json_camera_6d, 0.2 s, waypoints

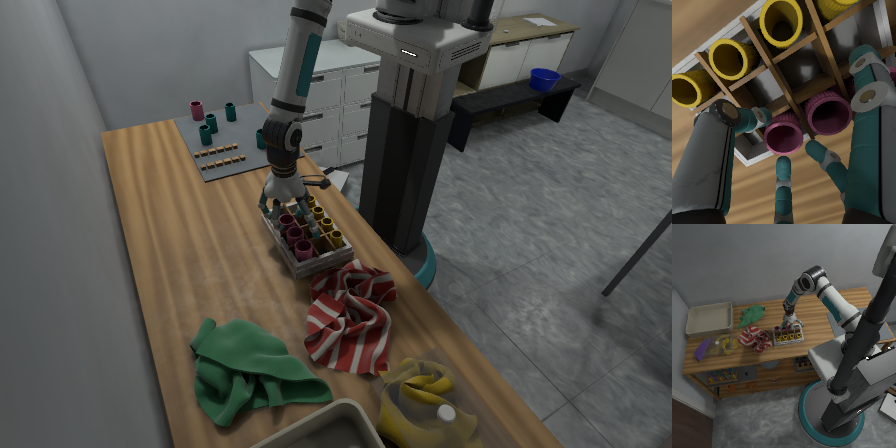R -129 -16 1022, -5 73 68, -82 36 -44, 51, tips 0 -34 146, 96 -31 141, 20 27 146, -20 27 146, -96 -31 141. Base. Camera 769, 5 -73 -68
{"arm": {"position": [-0.129, -0.016, 1.022], "rotation": [0.563, 0.586, -0.583, -0.825, 0.356, -0.439], "gripper": 0.051, "thumb": [0.000, -0.034, 0.146], "index": [0.096, -0.031, 0.141], "middle": [0.020, 0.027, 0.146], "ring": [-0.020, 0.027, 0.146], "little": [-0.096, -0.031, 0.141]}, "base": [0.000, 0.000, 0.000]}

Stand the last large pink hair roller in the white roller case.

{"arm": {"position": [-0.134, -0.038, 1.015], "rotation": [0.563, 0.586, -0.582, -0.825, 0.357, -0.439], "gripper": 0.054, "thumb": [0.000, -0.035, 0.146], "index": [0.110, -0.036, 0.131], "middle": [0.021, 0.029, 0.146], "ring": [-0.021, 0.028, 0.146], "little": [-0.108, -0.035, 0.134]}, "base": [0.000, 0.000, 0.000]}
